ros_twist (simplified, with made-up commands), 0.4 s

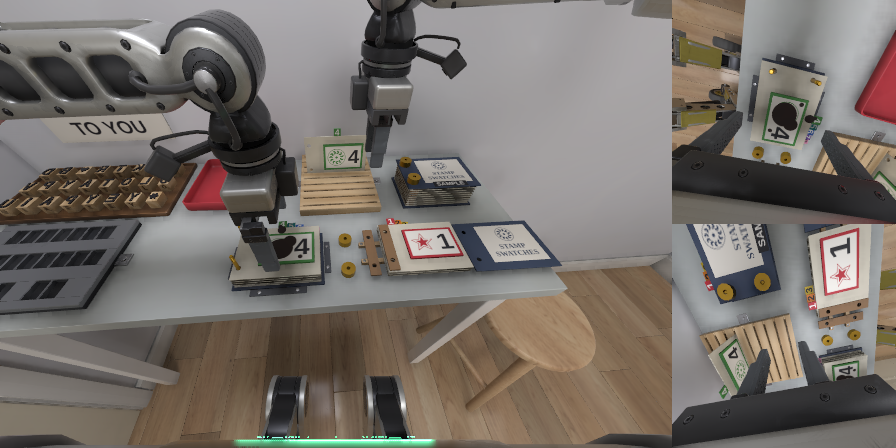R 471 -66 132, 0 0 -100, -100 -7 0, 40. L 336 92 83, 0 0 -100, 100 8 0, 110. Base. Head 0 49. Camera 118 0 343, 66 0 -75, 0 -100 0

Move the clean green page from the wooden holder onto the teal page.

right_twist: {linear: {x: 0.000, y: 0.000, z: 0.000}, angular: {x: 0.00, y: 0.00, z: 0.00}}
right_gripper: {position: 0.040}
left_twist: {linear: {x: 0.002, y: -0.032, z: -0.091}, angular: {x: 0.02, y: 0.00, z: 0.00}}
left_gripper: {position: 0.110}
cmd_vel: {linear: {x: 0.000, y: 0.000}, angular: {z: 0.000}}
head: {pan: 0.00, tilt: 0.00}
